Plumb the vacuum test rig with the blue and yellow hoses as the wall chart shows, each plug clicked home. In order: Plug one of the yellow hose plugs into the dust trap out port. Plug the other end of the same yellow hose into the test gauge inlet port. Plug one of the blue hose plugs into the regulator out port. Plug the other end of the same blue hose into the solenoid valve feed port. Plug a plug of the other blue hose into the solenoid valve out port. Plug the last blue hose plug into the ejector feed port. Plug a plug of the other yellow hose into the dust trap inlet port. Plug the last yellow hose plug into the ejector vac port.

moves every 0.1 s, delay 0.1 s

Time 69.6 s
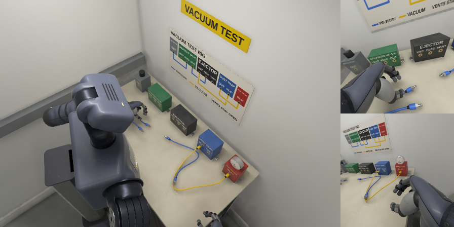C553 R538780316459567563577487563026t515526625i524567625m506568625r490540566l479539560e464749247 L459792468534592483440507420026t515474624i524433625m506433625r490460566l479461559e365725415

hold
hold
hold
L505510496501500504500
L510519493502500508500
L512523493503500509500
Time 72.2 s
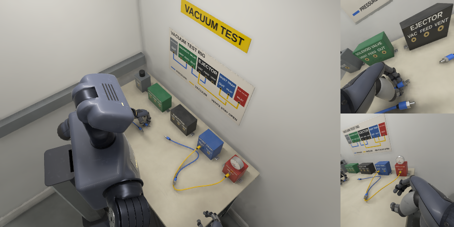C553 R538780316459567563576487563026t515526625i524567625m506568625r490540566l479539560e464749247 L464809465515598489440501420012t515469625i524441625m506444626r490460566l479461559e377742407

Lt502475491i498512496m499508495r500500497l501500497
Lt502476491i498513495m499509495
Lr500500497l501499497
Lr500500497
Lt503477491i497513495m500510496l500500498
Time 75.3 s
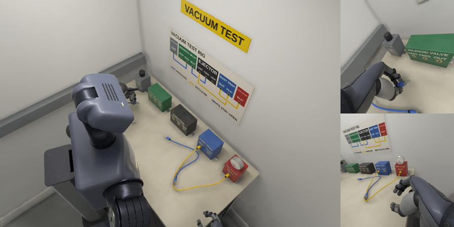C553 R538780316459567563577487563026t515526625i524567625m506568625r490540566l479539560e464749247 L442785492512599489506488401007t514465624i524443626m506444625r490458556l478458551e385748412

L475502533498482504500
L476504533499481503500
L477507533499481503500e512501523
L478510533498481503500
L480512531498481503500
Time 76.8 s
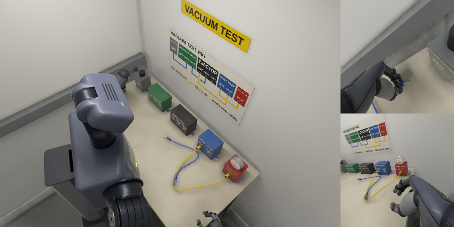C553 R538780317459567563577487563026t515526625i524567625m506568625r490540566l479539560e464749247 L422795523510599490569486429007t514465624i524443626m506444625r490458556l478458551e402751436

hold
L512503510499499500500
L525507520
L531509526500499501500
L530509524500498501500
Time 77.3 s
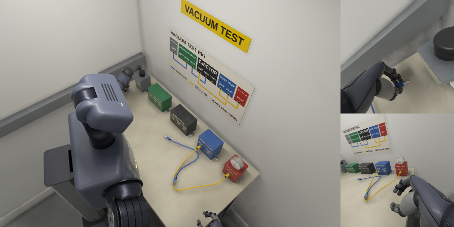C553 R537780316460567563577487563026t515526625i524567625m506568625r490540566l479539560e464749247 L429797528510599489570486430007t514465624i524443626m506444625r490458556l478458551e407750441

L523504518
L515500512
L509499507
L506499505e502496506
L505500504
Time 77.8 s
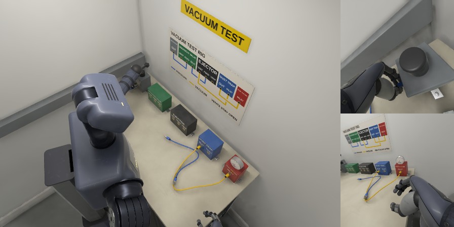C553 R538780316459567563576487563026t515526625i524567625m506568625r490540566l479539560e464749247 L438798536509599489571486431007t514465624i524443626m506444625r490458556l478458551e418748450

L505500503
L505500503
L506499504
L507498504501499499500
L508498505
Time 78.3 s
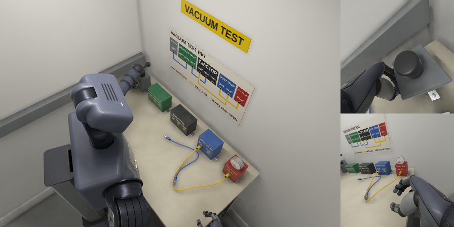C553 R537780316460567563576487563026t515526625i524567625m506568625r490540566l479539560e465749247 L440798538509599489572486432007t513465624i524443626m505444625r490458556l478458551e419747452

L508499505
L509498505500500500500
L510498505
L510498506501500499500
L512499506
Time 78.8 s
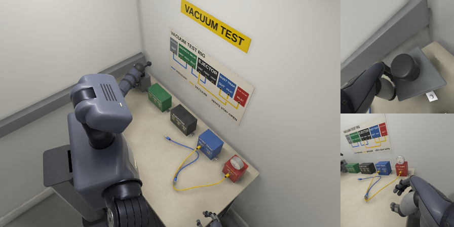C553 R537779316460567563576487563026t515526625i524567625m506568625r490540566l479539560e465749247 L441798539508599489573486433007t512464624i524443626m505443625r490458556l478458551e422746454

L513499506
R502501501
L512499506
hold
hold
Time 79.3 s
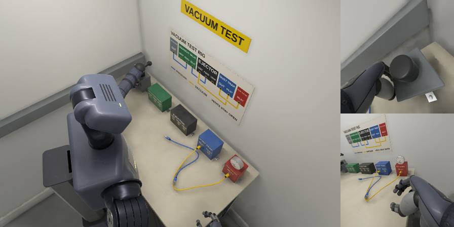C553 R537779316460567563576487563026t515526625i524567625m506568625r490540566l479539560e464749247 L442798539508599489573487433006t511463623i524443626m505442626r490458556l478458551e423745454

L509499503
L505500501
hold
L508500503500500499500
L510500504
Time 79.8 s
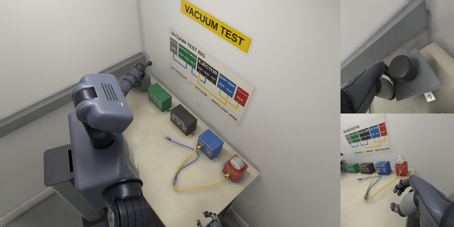C553 R537780316460567563577487563026t515526625i524567625m506568625r490540566l479539560e464749247 L442798539508599490573487433006t512463623i524442626m505442626r490458556l478458551e422746454

R502500502 L510500505
R503501502 L511500505
R503501501
hold
hold
L504500502501500499500
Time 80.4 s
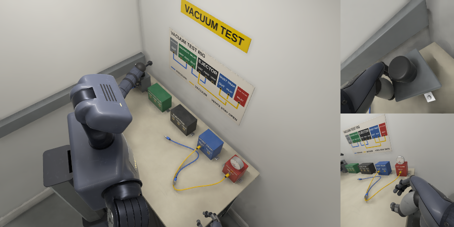C553 R537779316460567563576487563026t515526625i524567625m506568625r490540566l479539560e465749247 L443798539508599489574487434006t511463623i524442626m505442626r490458556l478458551e423745455

L500500500500500500500
L499500499
L498500498t505483494i497513496m500510495r500499500
Lt504488497i498510497m501508497r500500501
R499500500 L498500498t503494499i498507498m501505498r500500502l501501502
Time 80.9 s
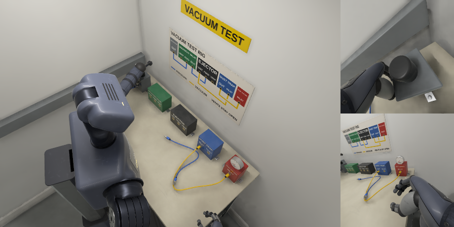C553 R538780316460567563577487563026t515526625i524567625m506568625r490540566l479539560e464749247 L442798539508599489574487434006t513463624i525442626m505442626r490458556l478458551e422746454

R500500501 Lr500501503l501501503
Lt502492498i498508498m499505498r500501503
L500501499l500501502
L503502500500501499500r500500502
R499500499 L507502501501501499500t501490497l500500501
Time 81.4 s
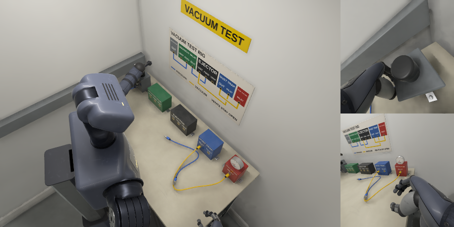C553 R538780317459567563577487563026t515526625i524567625m506568625r490540566l479539560e465749247 L442798539508599489574487434006t515465625i525444627m506445625r490459560l479460554e422746454

L508501502501501499500r500500501
L508501503l501500501
L509501504
R502500500 L511501505
hold
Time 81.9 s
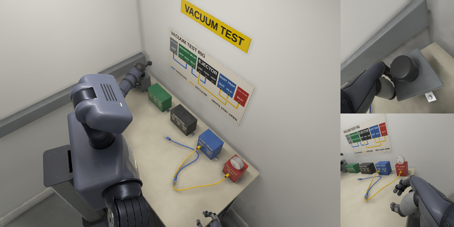C553 R537780316460567563576487563026t515526625i524567625m506568625r490540566l479539560e465749247 L442798539508599490573487433006t513464624i525443627m505444625r490459561l479460556e423746454

hold
hold
L505501502500500499500
L501500500
L499500499500500500500
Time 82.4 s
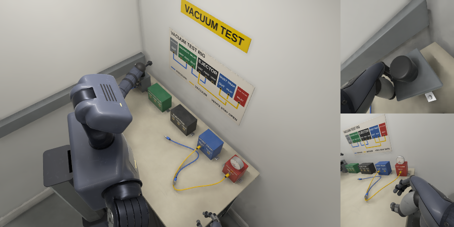C553 R537779316460567563576487563026t515526625i524567625m506568625r490540566l479539560e464749247 L442797539508599489574487434005t513463624i525443627m505444626r490459562l479460556e423745454

L498500498
hold
R500500501 L498501498
hold
hold
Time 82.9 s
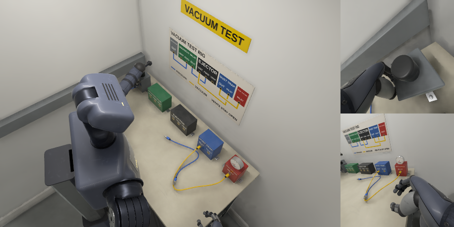C553 R538780317460567563577487563026t515526625i524567625m506568625r490540566l479539560e464749247 L442797539508599489574487434005t515464624i525443627m506445625r490459562l479460556e422746453

Lt501492498
L499501499t500496498i498503498m500500499r500501501l500500501
Lt500504499i500494499m501493500r500500502l500500502
R500500499 L500501499t500509500i501490499m501488501r500500502l500501503
Lt500509500i500490499r500500502
Lm500494500r500500502
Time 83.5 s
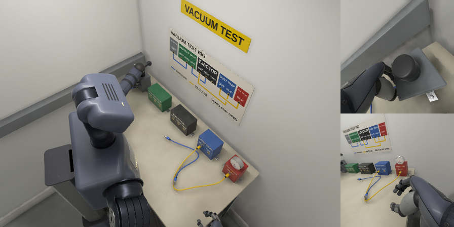C553 R538780317459567563576487563026t515526625i524567625m506568625r490540566l479539560e465749247 L441798538508599489574487434014t515468624i525439626m506439625r490459563l479461558e422746453

R500500500 Li499498500
Lr500501501
Lr500501501
hold
L500498500
L498489500
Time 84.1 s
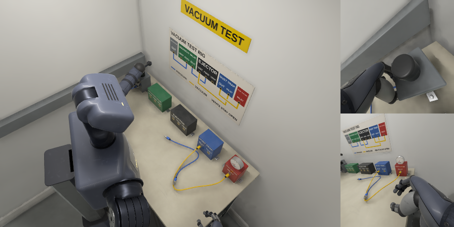C553 R538780317459567563576487563026t515526625i524567625m506568625r490540566l479539560e465749247 L441798538508599489574487434026t515474624i524433625m506433625r490460566l479461559e422746453

L494480498500501500500
L488476494500505500500
L483476489500510500500
L478478483500514500500
L475480480500516500500e461500480
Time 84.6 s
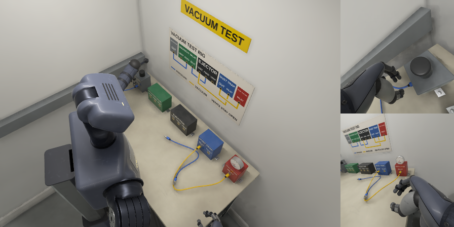C553 R538780317459567563576487563026t515526625i524567625m506568625r490540566l479539560e465749247 L436787535506599489567487426026t515474624i524433625m506433625r490460566l479461559e415746451

L475484480499517500500
L478487482499516500500
L487492489500510500500
hold
hold
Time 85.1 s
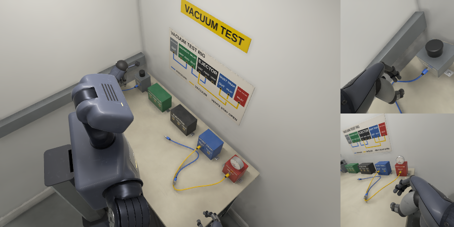C553 R537780316460567563576487563026t515526625i524567625m506568625r490540566l479539560e465749247 L425780526503599488546488412026t515474624i524433625m506433625r490460566l479461559e398746441

L501501501
hold
hold
L499501495500507498500
L498502491499515497500
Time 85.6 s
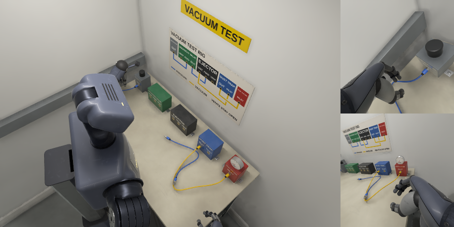C553 R538780317459567563576487563026t515526625i524567625m506568625r490540566l479539560e465749247 L425780527503599487545487412026t515474624i524433625m506433625r490460566l479461559e398746441

L497502488499518496500
L498501486500518495500
L498501485500517495500
L498501484500517495500
L497502482500517495500
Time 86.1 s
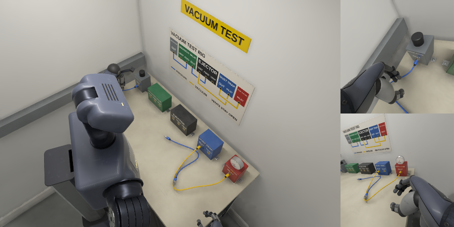C553 R538780317459567563576487563026t515526625i524567625m506568625r490540566l479539560e465749247 L424781519507599485513484402026t515474624i524433625m506433625r490460566l479461559e390745432

L496502481500518495500
L496502480500518495500
L497503480500517494500
L497504480500517494500
L497504480500517494500
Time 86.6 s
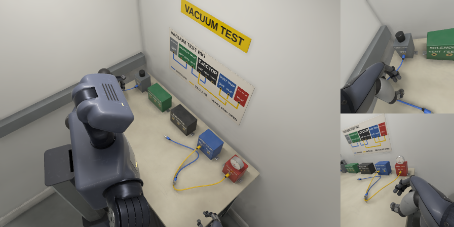C553 R538780317459567563576487563026t515526625i524567625m506568625r490540566l479539560e465749247 L423782509511598482479485403026t515474624i524433625m506433625r490460566l479461559e382743422

L497505480500517494500
L497506481500517493500
L497507482500516493500
L497508484500516493500
L497510486500517492500
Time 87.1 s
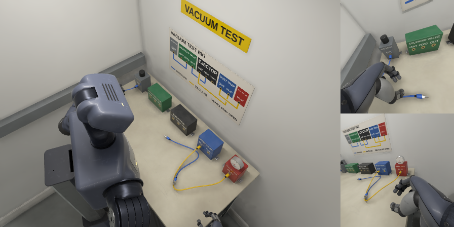C553 R538780316459567563576487563026t515526625i524567625m506568625r490540566l479539560e465749247 L421785498516596479448490415026t515474624i524433625m506433625r490460566l479461559e377741414

L497510487500517492500
L498510490501516492500
L498510492501516492500
L499510494501516492500
L499509496501515492500
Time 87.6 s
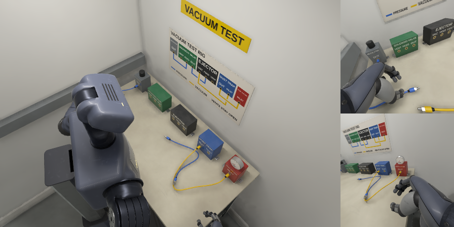C553 R538780316459567563576487563026t515526625i524567625m506568625r490540566l479539560e465749247 L420791492523594474424500435026t515474624i524433625m506433625r490460566l479461559e377741413

L499506498501509494500
hold
hold
hold
hold
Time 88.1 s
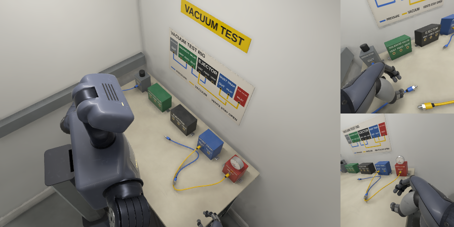C553 R538780317459567563576487563026t515526625i524567625m506568625r490540566l479539560e465749247 L420793491527592472418507444026t515474624i524433625m506433625r490460566l479461559e378742416

hold
hold
L504510494504500505500
L508519489509500510500
L509523487511499511500
L508523489511499511500
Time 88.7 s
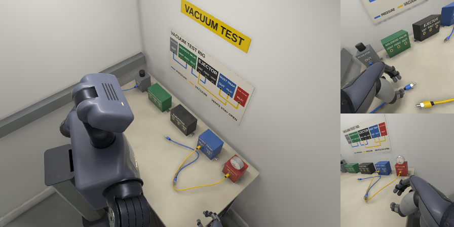C553 R538780317459567563576487563026t515526625i524567625m506568625r490540566l479539560e465749247 L422798489518596480417504444026t515474624i524433625m506433625r490460566l479461559e379743412

L506520493510499510500
L504516496510499510500
L502513498
L500511499502500502500
L499508500
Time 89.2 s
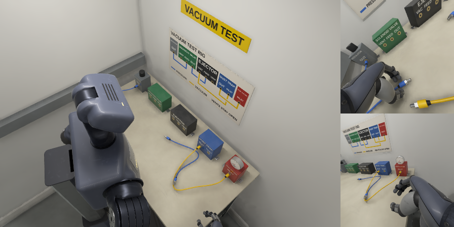C553 R538780317459567563576487563026t515526625i524567625m506568625r490540566l479539560e465749247 L424808486503600495418500443026t515474624i524433625m506433625r490460566l479461559e381746402

L500506500
hold
hold
Lt500497500i500504500m500503501
Lt500496500i500505500
Li500505500m500504501
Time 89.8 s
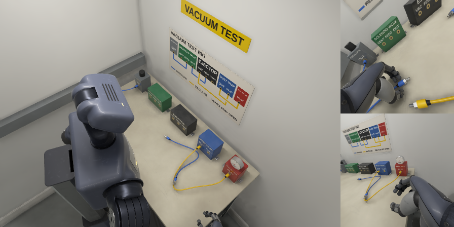C553 R538780316459567563576487563026t515526625i524567625m506568625r490540566l479539560e465749247 L424809487503600496418500443025t515473624i524434625m506434625r490460566l479461559e382747402

Lt499497500i500505500m500505500
Lt499497500i500505500m500505500
Lt500497500i500505500m500505500
Lt500497501i500506500m500504501
Lt500501500i500501499m500504500
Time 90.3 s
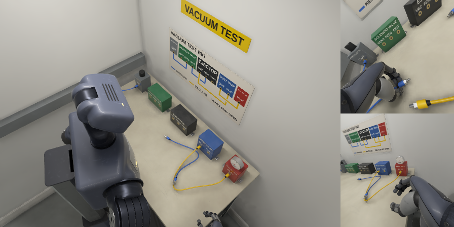C553 R538780316459567563577487563026t515526625i524567625m506568625r490540566l479539560e465749247 L424809487503600496418500443013t515469624i524441626m506441625r490460566l479461559e382747402

Li499500499m500505500
Lm500505500
Lt501492498i499504499m500500499
Lt502483496i499508498m499504497r500499498l500499498
Lt502475492i498512496m499508495r500500497l501500497
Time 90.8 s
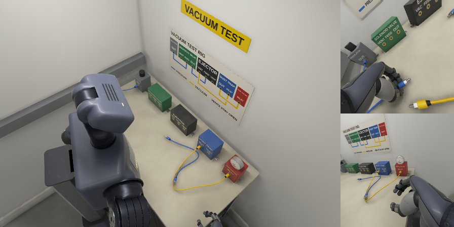C553 R538780316459567563577487563026t515526625i524567625m506568625r490540566l479539560e465749247 L424809487503600496418500443011t515470624i523442625m506446625r490460566l479461559e382747402

Lt503475491i498513495m499510495r500500497l501499497
Lr500500497l501499498
Lt503476491i497513495r500500497l501499498
Lr500500497l500500498
Lr500500497l500500498
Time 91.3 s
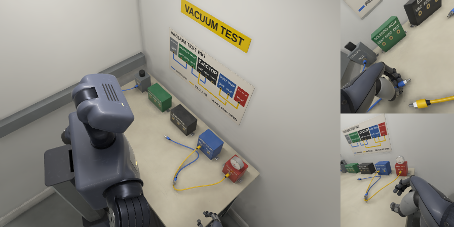C553 R538780316459567563576487563026t515526625i524567625m506568625r490540566l479539560e465749247 L424809487503600496418500443008t515467624i525443625m506445625r490460562l479460556e382747402

hold
L500500500r500499497l500499498
L500493500
L500486500
L500483501497495498500t503476491r500499499l500499499
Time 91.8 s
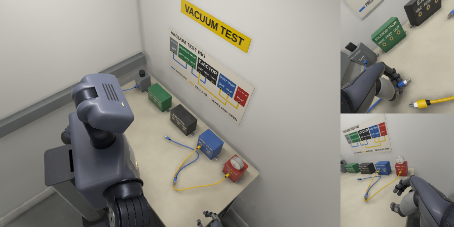C553 R538780317459567563577487563026t515526625i524567625m506568625r490540566l479539560e465749247 L424807486502600495418499443008t514467624i524443625m506445625r490459557l479459552e381746402

L500485501494490496500
L501486501492487495500
L501488501491486495500m500511495r499499499
L501488501491485496500
L502487501491484496500
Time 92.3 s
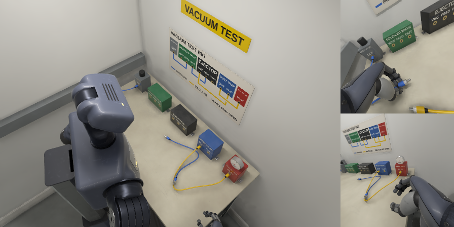C553 R538780317459567563577487563026t515526625i524567625m506568625r490540566l479539560e465749247 L424800487512598484431497427008t514466624i524443625m506445625r490458556l478458551e381745402

L503486501490484497500
L504486500490485498500
L505486501490485498500
L507486501490485498500
L508486501489485499500
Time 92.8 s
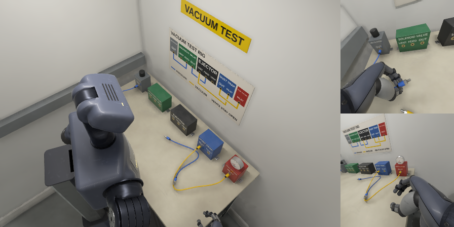C553 R538780317459567563577487563026t515526625i524567625m506568625r490540566l479539560e465749247 L427792486523593472455485412008t514466624i524443625m507445625r490458556l478458551e381746403

L510487500489486500500
L512489500489486501500
L514492500489485501500
L515494500489485501500
L516496500489486502500
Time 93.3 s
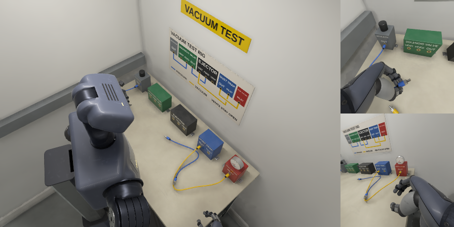C553 R538780317459567563577487563026t515526625i524567625m506568625r490540566l479539560e465749247 L433786486532586461480466408008t514466624i524443625m507445625r490458556l478458551e384748408

L517500500489486503500
L517503501489486503500
L516505501488486503500
L516507501488487504500
L515508501488487504500
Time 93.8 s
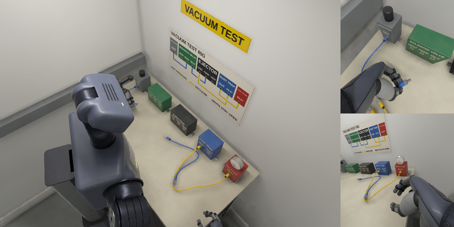C553 R538780317459567563577487563026t515526625i524567625m506568625r490540566l479539560e465749247 L443787486540579453506446416008t514467624i524443625m507445625r490458556l478458551e390751415

L513509501489487505500
L511509501489487506500
L510510502489487506500
L509509502489487506500
L507509502489487507500e511499516
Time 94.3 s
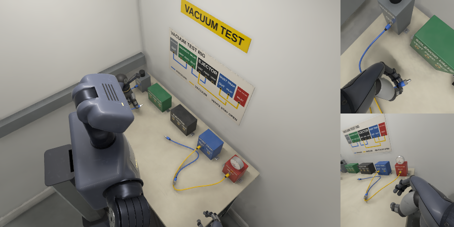C553 R538780317459567563577487563026t515526625i524567625m506568625r490540566l479539560e465749247 L449791486545572447531432434008t514467624i524443625m507445625r490458556l478458551e398754424

L506509502489488507500e504495519
L504508501489489507500e501493519
L503505501493493504500e500495512
L501501501
hold
